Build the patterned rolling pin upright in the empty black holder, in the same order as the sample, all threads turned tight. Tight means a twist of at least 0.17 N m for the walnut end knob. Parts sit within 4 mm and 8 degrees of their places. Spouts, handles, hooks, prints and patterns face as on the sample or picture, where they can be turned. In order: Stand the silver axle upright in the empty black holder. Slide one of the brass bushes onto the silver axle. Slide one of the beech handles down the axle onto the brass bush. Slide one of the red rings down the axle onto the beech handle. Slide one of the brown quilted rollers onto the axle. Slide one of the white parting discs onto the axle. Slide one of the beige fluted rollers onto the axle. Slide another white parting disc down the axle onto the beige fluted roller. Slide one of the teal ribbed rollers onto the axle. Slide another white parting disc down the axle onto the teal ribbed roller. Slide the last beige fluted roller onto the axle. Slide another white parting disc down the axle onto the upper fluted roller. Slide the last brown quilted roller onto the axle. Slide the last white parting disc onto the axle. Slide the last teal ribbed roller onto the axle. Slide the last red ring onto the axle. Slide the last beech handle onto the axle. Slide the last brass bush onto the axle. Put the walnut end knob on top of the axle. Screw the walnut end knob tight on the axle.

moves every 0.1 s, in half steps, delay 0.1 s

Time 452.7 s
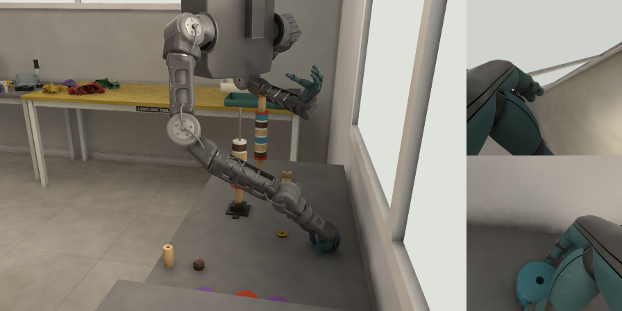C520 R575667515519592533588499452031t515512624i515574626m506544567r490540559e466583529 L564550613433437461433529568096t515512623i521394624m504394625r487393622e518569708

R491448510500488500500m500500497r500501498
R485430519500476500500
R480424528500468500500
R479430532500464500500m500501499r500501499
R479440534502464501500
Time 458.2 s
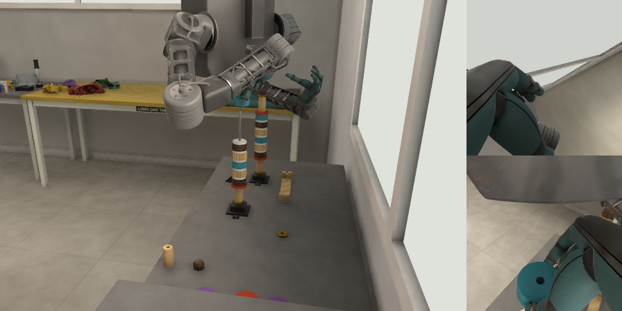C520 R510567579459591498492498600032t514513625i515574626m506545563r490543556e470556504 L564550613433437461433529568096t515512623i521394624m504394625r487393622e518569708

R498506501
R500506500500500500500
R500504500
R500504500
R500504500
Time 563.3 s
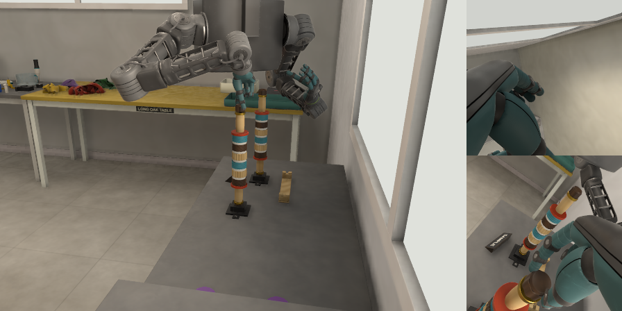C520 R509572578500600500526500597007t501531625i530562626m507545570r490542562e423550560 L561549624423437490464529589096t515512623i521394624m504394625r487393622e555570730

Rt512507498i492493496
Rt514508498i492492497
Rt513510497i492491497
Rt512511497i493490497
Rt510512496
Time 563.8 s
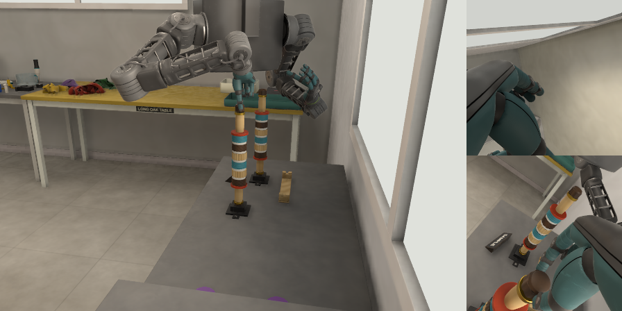C520 R509572578500600500526500597015t512525625i518567626m507545570r490542562e423550560 L561549624423437490464529589096t515512623i521394624m504394625r487393622e555570730

Rt504500499i497501500
Rt502498499i499504500
Rt500496500i499505500
Rt497497500i502504500
Rt489500500i509501500
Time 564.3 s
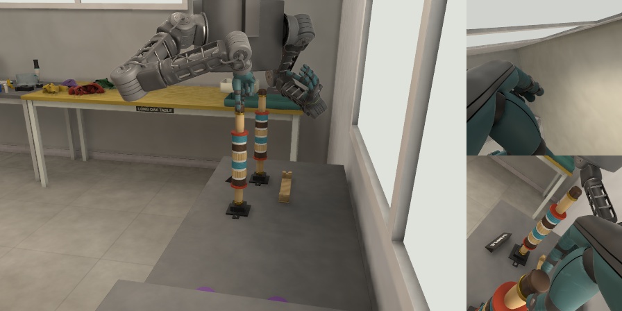C520 R509572578500600500526500597021t516522625i515571626m507545570r490542562e423550560 L561549624423437490464529589096t515512623i521394624m504394625r487393622e555570730

Rt483505500i516495500
Rt482509500i517491500
Rt490509500i510491500
Rt499511500i500490499
Rt508512499i494489497
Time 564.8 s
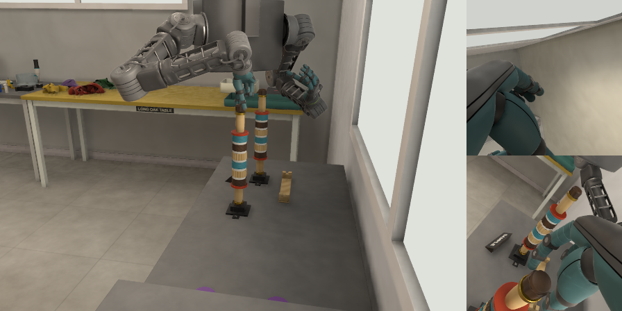C520 R509572578500600500526500597007t497531625i533562626m507545570r490542562e423550560 L561550624423437490464529589096t515512623i521394624m504394625r487393622e555570730

Rt509512499i492489497
Rt510506500i494492498
Rt510506500
Rt512505499i494492497
Rt512506498i492492496
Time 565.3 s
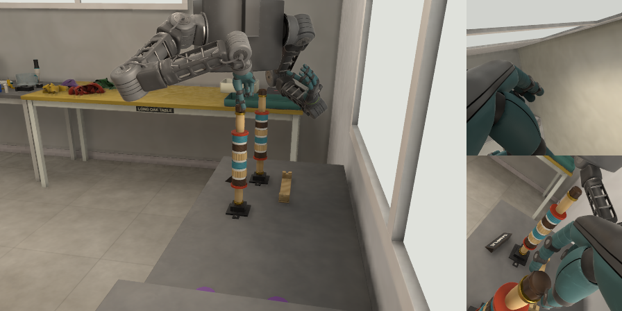C520 R509572578500600500526500597008t501531625i529562626m507545570r490542562e423550560 L561549624423437490464529589096t515512623i521394624m504394625r487393622e555570730

Rt513507498i491493496
Rt513509497i491492496
Rt512511497i493491497
Rt510512497i495490498
Rt508513497
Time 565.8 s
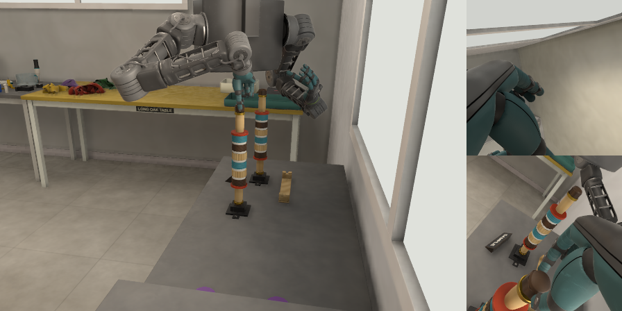C520 R509572578500600500526500597015t514525625i516567626m507545570r490542562e423550560 L561549624423437490464529589096t515512623i521394624m504394625r487393622e555570730

Rt503499500i498502500
Rt501496500i499505500
Rt498496500
Rt492498500i506502500
Rt485502500i514497500
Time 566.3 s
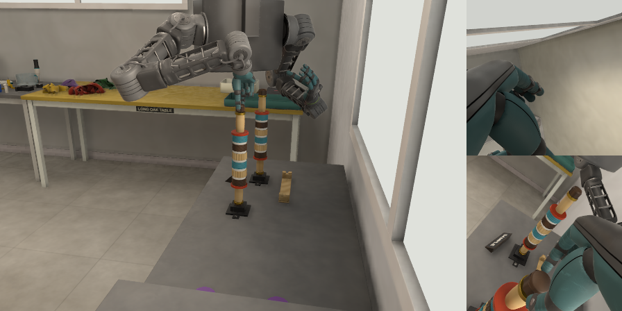C520 R509572578500600500526500597021t515522625i516572626m507545570r490542562e423550560 L561549624423437490464529589096t515512623i521394624m504394625r487393622e555570730

Rt482507499i518493499
Rt486509499i513491499
Rt495510500i504491499
Rt504511500i496489499
Rt510512500i493488498
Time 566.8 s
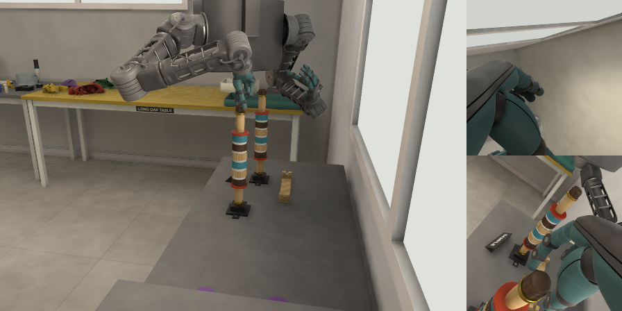C520 R509572578500600500526500597006t498532625i532561625m507545570r490542562e423550560 L561550624423437490464529589096t515512623i521394624m504394625r487393622e555570730

Rt510507500i494491498
Rt510506500i494492497
Rt510506499i493493497
Rt512507499i493493497
Rt513508498i492493497
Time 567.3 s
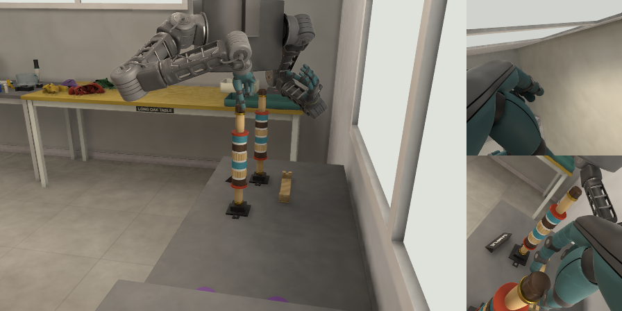C520 R509572578500600500526500597010t502529625i527563626m507545570r490542562e423550560 L561550624423437490464529589096t515512623i521394624m504394625r487393622e555570730

Rt513509497i492492496
Rt512510497i492491497
Rt511511497i493490497
Rt509512497
Rt504500499i498501500
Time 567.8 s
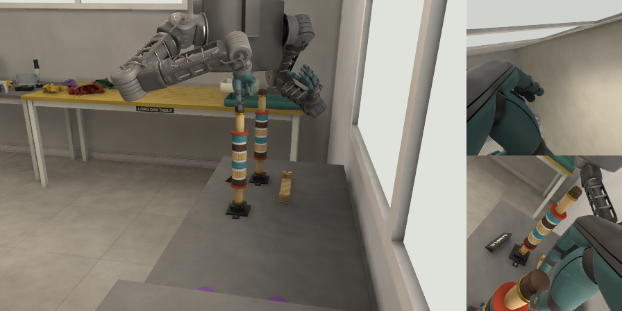C520 R509572578500600500526500597015t515525625i515567626m507545570r490542562e423550560 L561549624423437490464529589096t515512623i521394624m504394625r487393622e555570730

Rt501497499i499504500
Rt500496500i499505500
Rt495497500i503503500
Rt488500500i511500500
Rt482505500i517494500
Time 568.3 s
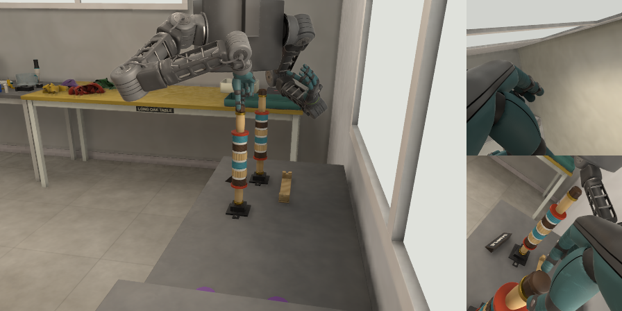C520 R509572578500600500526500597022t512522625i518571626m507545570r490542562e423550560 L561549624423437490464529589096t515512623i521394624m504394625r487393622e555570730

Rt483509500i516492500
Rt492510500i508491499
Rt502511500i499490499
Rt509512499i494488497
Rt511508500i494490498
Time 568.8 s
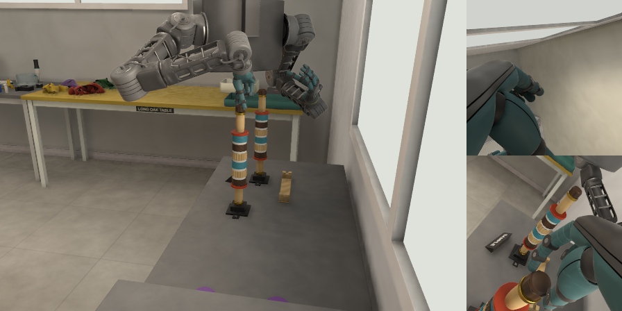C520 R509572578500600500526500597005t499533625i532561626m507545570r490542562e423550560 L561550624423437490464529589096t515512623i521394624m504394625r487393622e555570730

Ri494492498
Rt510506499i493492497
Rt510506499i492492497
Rt512507498i492493496
Rt513508498i492493497
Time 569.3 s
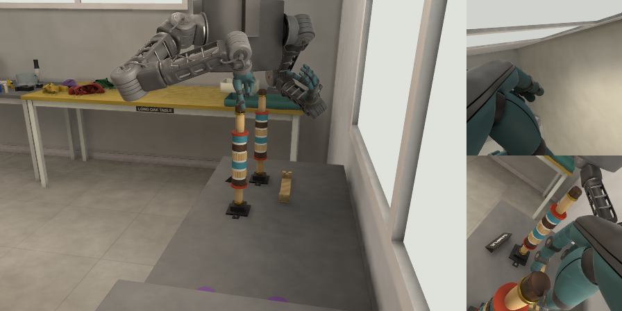C520 R509572578500600500526500597010t502529625i526563626m507545570r490542562e423550560 L561550624423437490464529589096t515512623i521394624m504394625r487393622e555570730

Rt514509498i492492497
Rt514510497i493491497
Rt514511497
Rt510511498
Rt504504499i499498499
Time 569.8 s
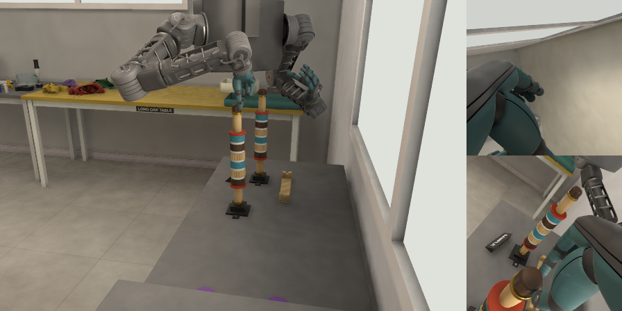C520 R509572578500600500526500597001t517535623i517557623m507545570r490542562e423550560 L561549624423437490464529589096t515512623i521394624m504394625r487393622e555570730

R500500500500502500500t500489501i498511502
Rt500485502i497515503
hold
Rt499494501
Ri500502500
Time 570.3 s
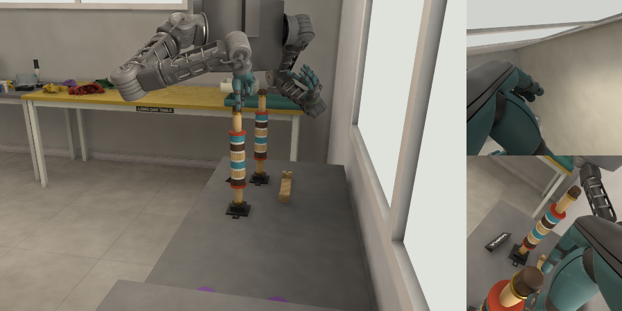C520 R509572578500600500527500596021t517522625i514571626m507545570r490542562e422550560 L561550624423437490464529589096t515512623i521394624m504394625r487393622e555570730

Rt498499500i501501500
Rt500501500i501500500
Rt499500500m500500502r500499502
Ri500500499m499500502r500499504
Rr500499504
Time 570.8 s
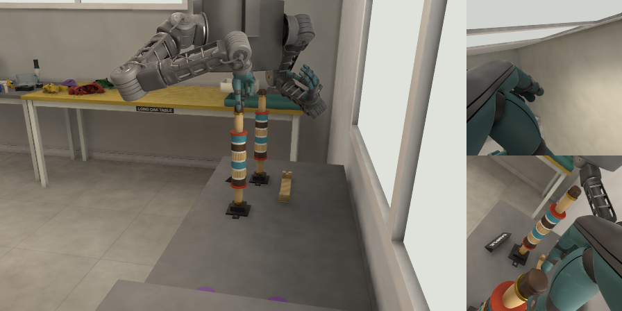C520 R509572578500600500527500596022t515521625i515572626m507545571r490541563e422550560 L561549624423437490464529589096t515512623i521394624m504394625r487393622e555570730

Rm500500502
R498500499t500499500i500502500
R496500499m500499501
R496500499m500499501
hold
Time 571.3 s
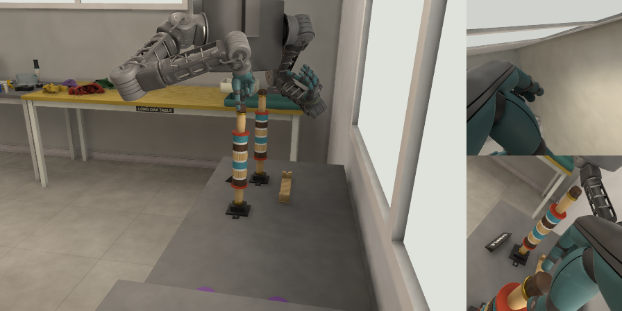C520 R508572578500600500527500596023t515521625i515573625m506544573r490541566e422550560 L561550624423437490464529589096t515512623i521394624m504394625r487393622e555570730

R498500499m500499501
hold
hold
Rt500506500i500496500
hold
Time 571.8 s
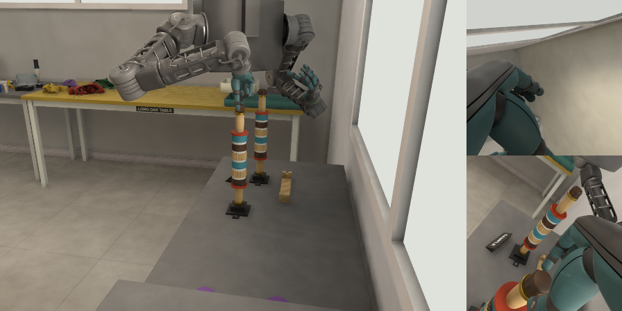C520 R508572578500600500527500596022t515521625i515573625m506543574r490541566e422550560 L561549624423437490464529589096t515512623i521394624m504394625r487393622e555570730

R502500501t500506500i500496500
Rt500505500i500496500
Rt500504499
Rt501512496i501488497m500500498r500500498
Rt501514496i502486497m500500497r500500497
Rt501515496i502484496m500500497
Rt501515496m500500497r500500497
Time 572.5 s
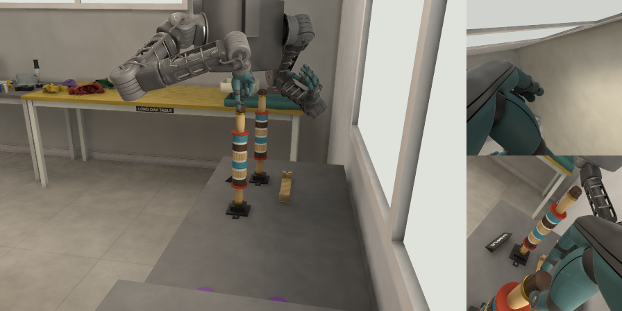C520 R508572578500600500527500596013t515527624i516569625m506543571r490541563e422550560 L561549624423437490464529589096t515512623i521394624m504394625r487393622e555570730

Rt501516496m500500497r500500497
Rt501517496i502484496m500500497
Rt501518495i502484495m500500497r500500497
Ri502483495m500500497
R500500500500502500500t501519494i502482494m500500497r500501497
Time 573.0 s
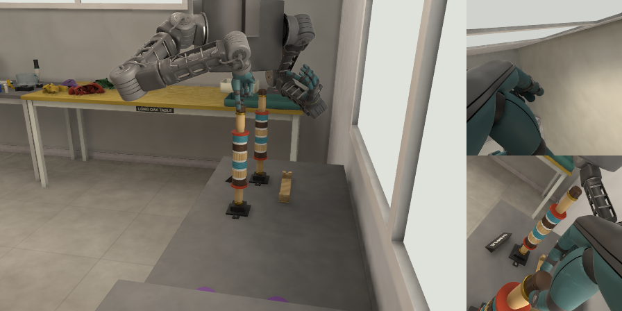C520 R508572578500600500527500596013t515528624i515569625m506543567r490541559e422550560 L561549624423437490464529589096t515512623i521394624m504394625r487393622e555570730

R500500500500506500500i502481494m500500497
R500500500500510500500t502520494i503481494r500501498
R500500500500514500500i503480494m500501498r500501498
R500500500500514500500t503521493
R500500500500512500500t503522493i503479494m500501499r500501499
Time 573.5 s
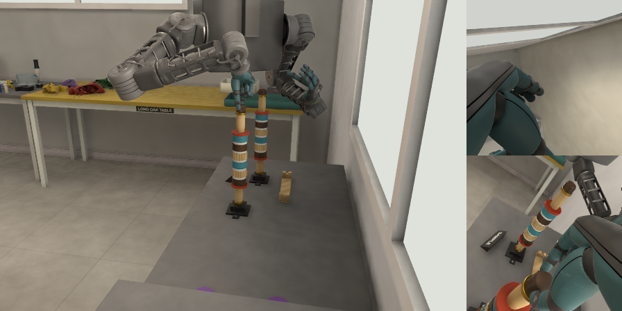C520 R508572578500600500536500593013t514528624i515568625m506544563r490542556e419550561 L561550624423437490464529589096t515512623i521394624m504394625r487393622e555570730

R500500500500512500500t503523492i503478493
R500500500500514500500t505526491i504475491
R500500500500514500500t506529489i504472489
R500500500500512500500t507530489i504471489
R500500500500512500500
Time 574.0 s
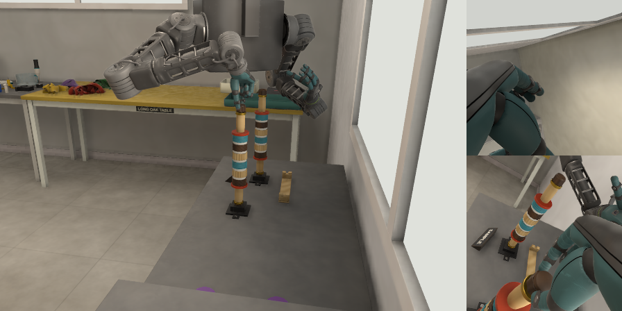C520 R508572578499600500546500589012t514529624i520568625m506545563r490543556e416549563 L561550624423437490464529589096t515512623i521394624m504394625r487393622e555570730

R500500500500514500500
R500500500498514499500i495471488
R500500500500512500500t507529488i495471488
R500500500500512500500t508530488
R500500500500512500500t511529488i491473487
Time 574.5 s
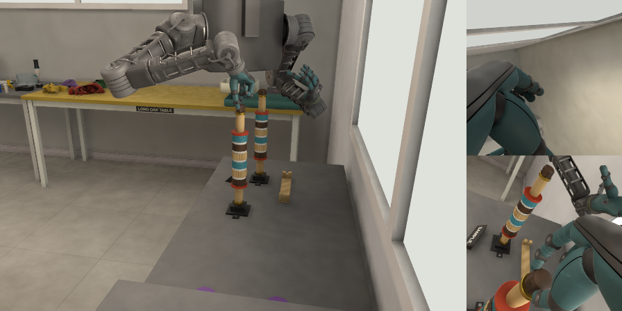C520 R508572578499600500557500582011t510529624i517566625m506545563r490543556e413548564 L561549624423437490464529589096t515512623i521394624m504394625r487393622e555570730

R500500500500512500500t515530488i503474490
R500500500500514500500
R500500500500512500500e484488504
R501500498501508498500i500473489
R501500498500506500500t496513495i500487495
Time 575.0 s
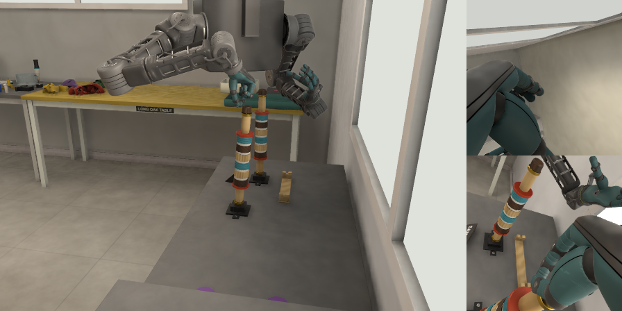C520 R508572578500600500565500576000t523544620i518553621m506545563r490543556e410547566 L561549624423437490464529589096t515512623i521394624m504394625r487393622e555569730

R500500500500506500500t496516493i502484493
Rt493492505i498507504m500499512r500497511
Rt496494504i499506503
Rt496496504i499504503
Rt499490501i499508501m500500502
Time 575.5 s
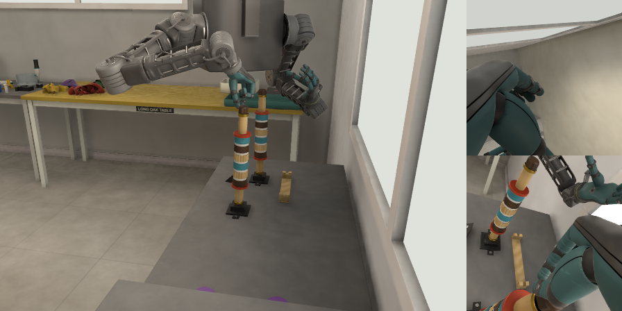C520 R508572578500600500567500575000t516539624i516559625m507543574r490540566e409546566 L561549624423437490464529589096t515512623i521394624m504394625r487393622e555569730

Rt499481500i499515500m499500500
hold
hold
hold
hold
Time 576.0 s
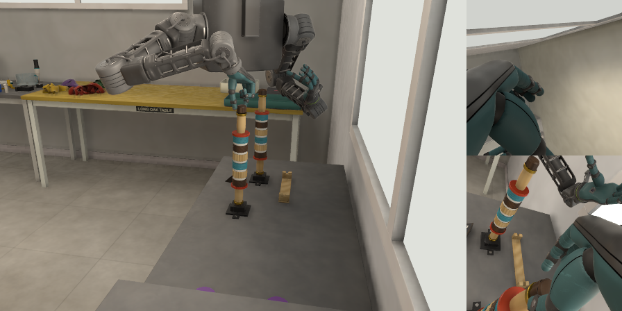C520 R508572578500600500567500575023t515520624i515574625m506543574r490540566e409546566 L561549624423437490464529589096t515512623i521394624m504394625r487393622e555569730

hold
hold
hold
hold
hold
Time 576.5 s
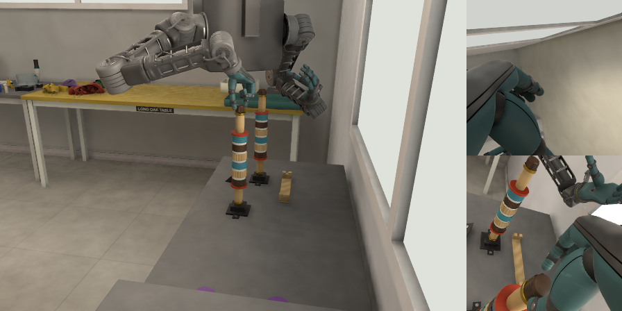C520 R508572578500600500567500575024t515520624i515574625m506543574r490540566e409546566 L561549624423437490464529589096t515512623i521394624m504394625r487393622e555569730

hold
hold
hold
hold
R500500500500492500500
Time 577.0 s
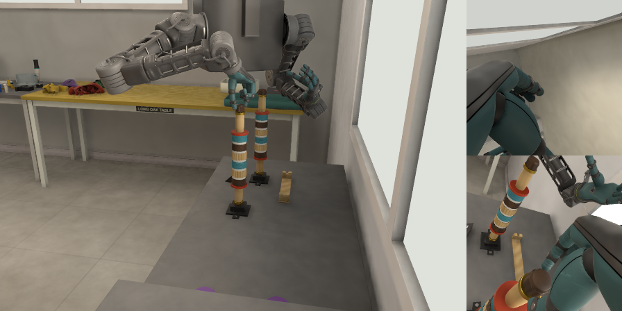C520 R508572578500600500567500575024t515520624i515574625m506543574r490540566e409546566 L561549624423437490464529589096t515512623i521394624m504394625r487393622e555569730

R502500501500484500500
R502500501500476500500
R502500501500470500500
R502500501500474500500
R502498501500480500500
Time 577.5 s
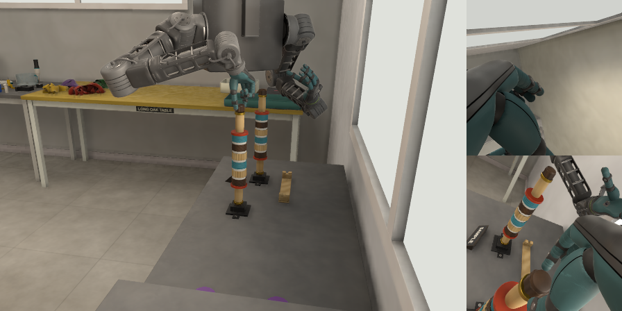C520 R509572578500600500549500587024t515520624i515574625m506543574r490540566e415548563 L561549624423437490464529589096t515512623i521394624m504394625r487393622e555569730

hold
hold
R500500500500500500500
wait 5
R499502498t500505500i500496500
hold
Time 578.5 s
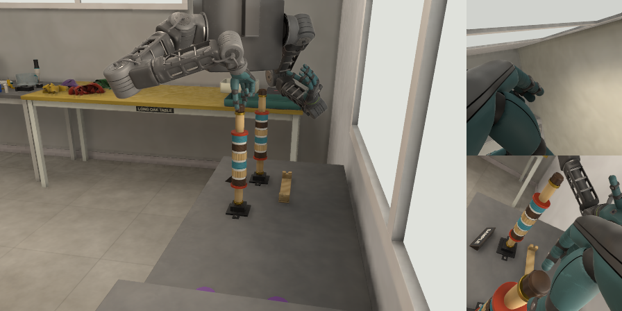C520 R509572578500600500545500589022t515521624i515573625m506543574r490540566e416549562 L561549624423437490464529589096t515512623i521394624m504394625r487393622e555569730

Ri500496500
Rt500504500i500496500
Ri500496500
Rt500504500i500501500
Rt501508498i501491498m500500499r500501498
Rt502518495i503481495m501500497r500500497
Rt503525491i504472490
Rt503525491m500500497r500500497
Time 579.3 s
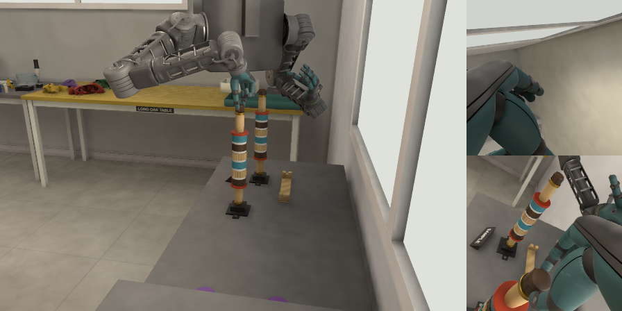C520 R508572577500600500545500589014t515527624i516569625m506543572r490540564e416549562 L561550624423437490464529589096t515512623i521394624m504394625r487393622e555569730

Rt502527490i503472490m500500497r500500497
Rt502523492i502476492m500500497
Rt502515496i502484496m500500497r500500497
Rt502512497i503487497m500500497
Rm500500497r500501497
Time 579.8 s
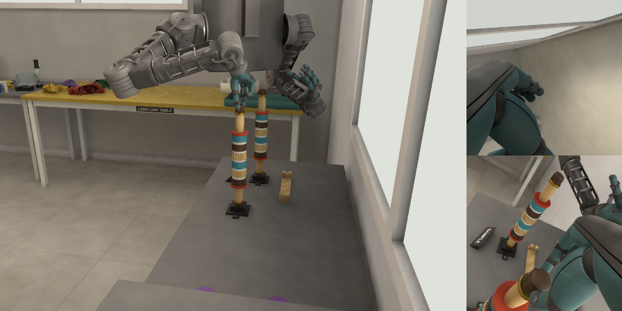C520 R508572577500600500545500589013t515527624i515569625m506543567r490540560e416549562 L561549624423437490464529589096t515512623i521394624m504394625r487393622e555569730

R500500500500502500500t501512497i502486497m500500497r500501497
R500500500500508500500
R500500500500512500500
R498500499500512500500m500501499r500501499
R500500500500512500500
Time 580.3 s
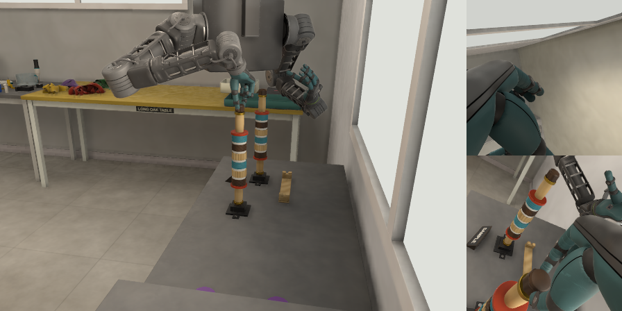C520 R508572577500600500551500586014t514527624i516569625m506543564r490541557e415548563 L561549624423437490464529589096t515512623i521394624m504394625r487393622e555569730

R500500500500514500500
R500500500500514500500
R500500500500514500500t504516495i502484495m500501499r500501500
R500500500500512500500t505520494i502481494
R500500500500512500500t506523493i503478493
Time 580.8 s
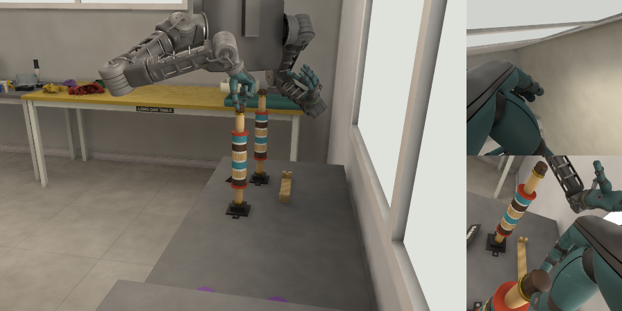C520 R508572577500600500561500579014t513527624i516568625m506545563r490543556e412547565 L561550624423437490464529589096t515512623i521394624m504394625r487393622e555569730

R500498500500514500500t506526491i503476491
R500498500500514500500t507529490i504473490
R500500500500514500500t507530489i503472489
R498500499500514500500t508530489
R500498500500510500500t509530489
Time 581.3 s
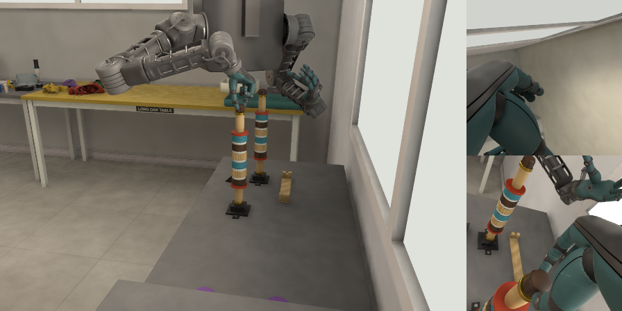C520 R508572578500600500571500571014t510527624i515567625m506545562r490543556e408546567 L561549624423437490464529589096t515512623i521394624m504394625r487393622e555569730

R500498500500508500500
R501498498500506500500t513530489
R501500498500506500500
R501500498500506500500
R500500500500498500500
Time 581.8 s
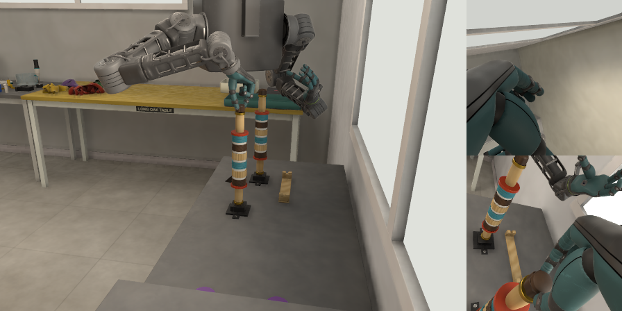C520 R508572578500600500574500567014t509527624i515567625m506545562r490543556e408546567 L561549624423437490464529589096t515512623i521394624m504394625r487393622e555569730

hold
Rt514531488i505473490
hold
hold
Rt508522493i501479493
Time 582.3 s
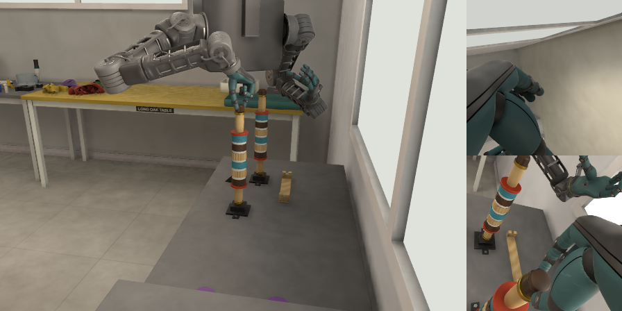C520 R508572578500600501572500569014t512527624i518568625m506545562r490543556e408546567 L561550624423437490464529589096t515512623i521394624m504394625r487393622e555569730

Rt501506499i499494499
Rt499498500i499501500
Rt500497500i499503500
Rt501494500i499505500m500500501
Rt502493500i498506500m500499505r500498504
Rt502495500m500499506r500499505
Rt502498500i498500500m500500506r500499505
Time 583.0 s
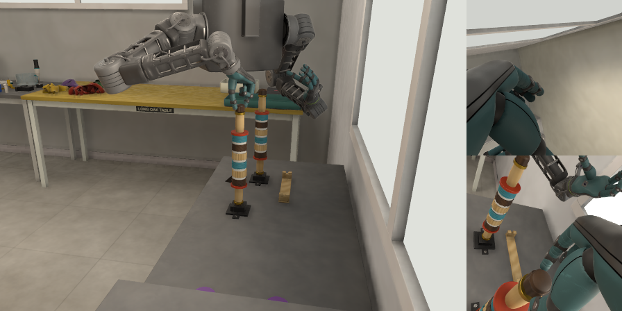C520 R508572578500600500573500569025t513520624i516575625m506544567r490542559e408546567 L561550624423437490464529589096t515512623i521394624m504394625r487393622e555569730

Rt502500500i499499500m500500506r500499505
Rm500500505r500499505
Rm500499504r500499504
R500500500500494500500m500500502
R500498500500486500500m500500501
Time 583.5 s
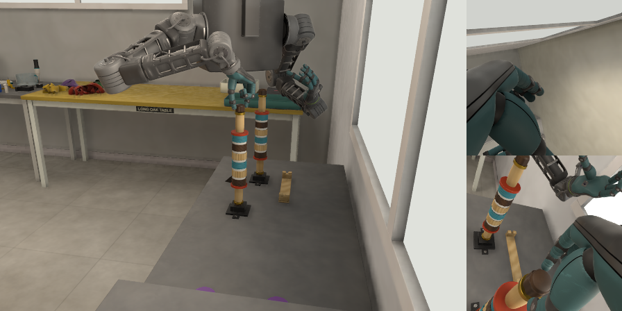C520 R508572578500600500572500569024t515519624i515574625m506544573r490540566e408546567 L561549624423437490464529589096t515512623i521394624m504394625r487393622e555569730

R500498500500478500500
R502498501500472500500
R502500501500470500500
R501500502500472500500
R500500500500478500500
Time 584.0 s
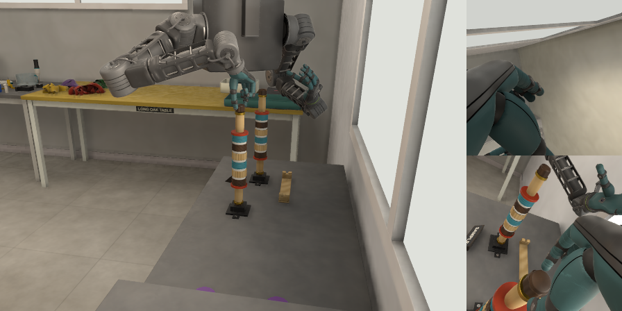C520 R509572578500600500553500585024t515519624i515574625m506544574r490540566e414548564 L561549624423437490464529589096t515512623i521394624m504394625r487393622e555569730

R500500500500484500500
R500500500500490500500
hold
hold
Rt500504500i500495500
hold
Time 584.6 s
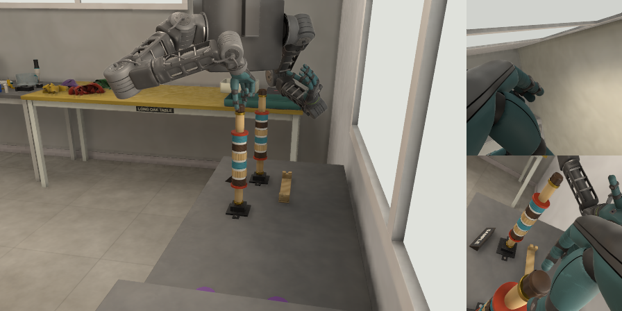C520 R509572578500600500546500589024t515520624i515574625m506544574r490540566e417549563 L561550624423437490464529589096t515512623i521394624m504394625r487393622e555569730

Rt500504500i500495500
Rt500503500i500495500
Rt500503501i500495500
Rt500499500i500498499
Rt501504499i501495498m500500499r500500499
Rt501509498i501491498m500500497r500500497
Rt501510498i501491498
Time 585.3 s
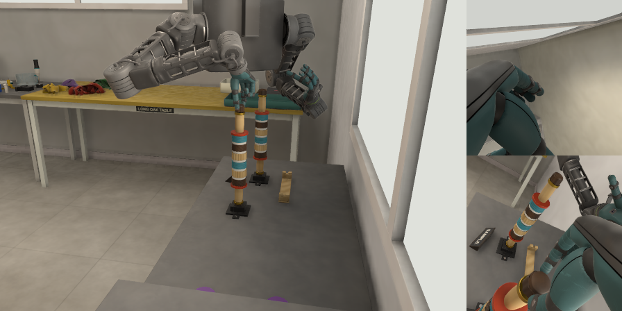C520 R509572578500600500546500589017t515523624i515567625m506544573r490540565e417549563 L561550624423437490464529589096t515512623i521394624m504394625r487393622e555569730

Rt501510498i501491498m500500497r500500497
Rt501510498i501490498m500500497r500500497
Rm500500497
Rm500500497r500500497
Rm500500497r500501497
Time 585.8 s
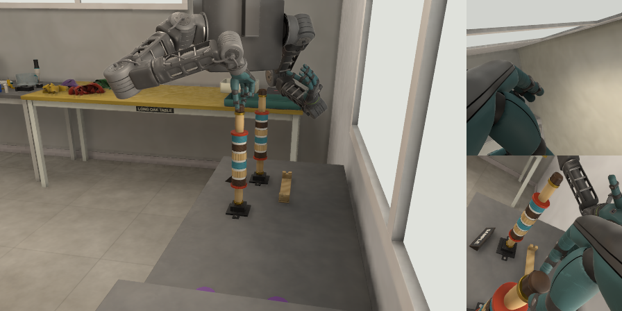C520 R509572578500600500546500589016t515524624i515567625m507544568r490540561e417549563 L561549624423437490464529589096t515512623i521394624m504394625r487393622e555569730

hold
Rm500500497r500501497
hold
hold
Rm500501498r500501499
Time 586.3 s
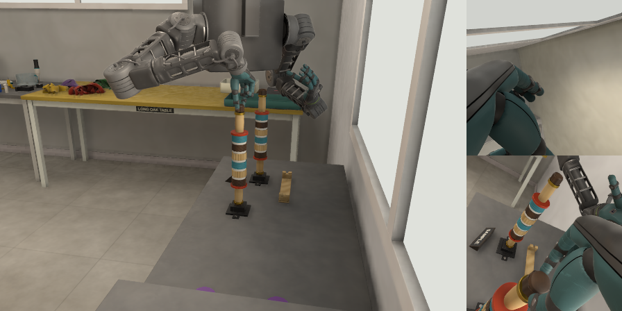C520 R509572578500600500546500589016t515524624i515567625m507545563r490542556e417549563 L561549624423437490464529589096t515512623i521394624m504394625r487393622e555569730

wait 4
Rt500509498i501491498m500500501r500500501
Rt500499500i500501500m500500502
Rt500495500i501505500m500500503r500499502
Rt495496500i505504500r500499502
Rt488500500i512500500m500500502r500499503
Rt483506500i516494500m500500502
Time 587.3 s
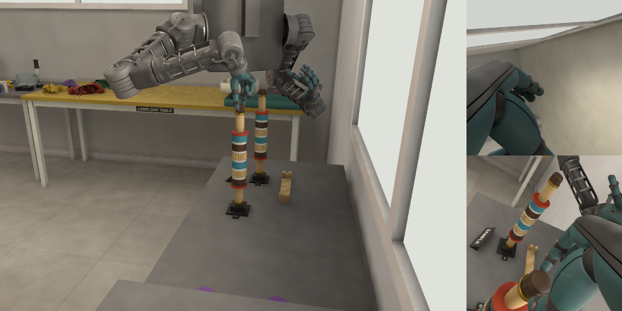C520 R509572578500600500546500589022t510520624i520571626m507545566r490542558e417549563 L561549624423437490464529589096t515512623i521394624m504394625r487393622e555569730

Rt485509500i514492500r500500502
Rt493509500i506491499m500500502
Rt503511500i498490499r500500501
Rt509512499i493488497
Rt511507500r500500501
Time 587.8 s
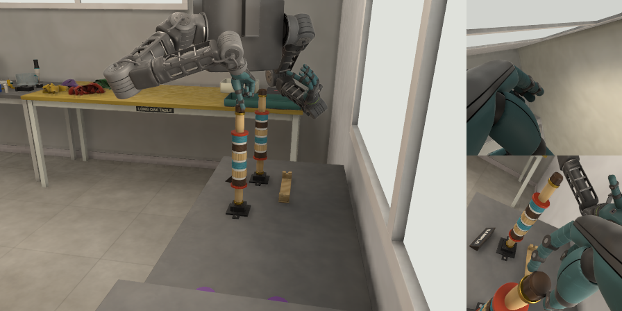C520 R509572578500600500546500589005t499532624i531560625m507545568r490541561e417549563 L561550624423437490464529589096t515512623i521394624m504394625r487393622e555569730

hold
Rt510505500i494493498m500500501
Rt511505499i493493497
Rt512505499i492494497
Rt514505499i491494497
Rt516506498i492494497
